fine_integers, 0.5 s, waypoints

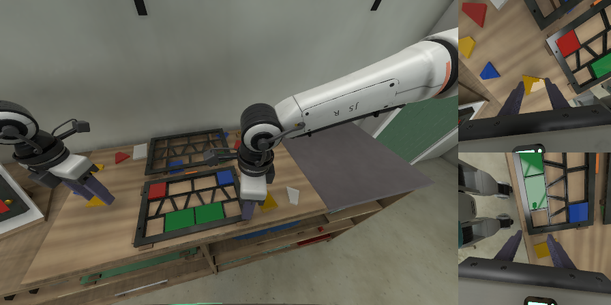R 350 -50 93, 0 0 -100, 100 -8 0, 65. L 366 375 93, -1 0 -100, -21 -98 0, 53. Base. Head 0 46. Camera 151 0 500, 70 0 -72, 0 -100 0
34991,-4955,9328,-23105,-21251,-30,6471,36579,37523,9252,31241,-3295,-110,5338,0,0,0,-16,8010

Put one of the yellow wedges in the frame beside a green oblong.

34977,-4893,9337,-23114,-21259,-17,6471,36475,37599,9328,31248,-3296,30,3871,-1,-1,-890,-15,8002
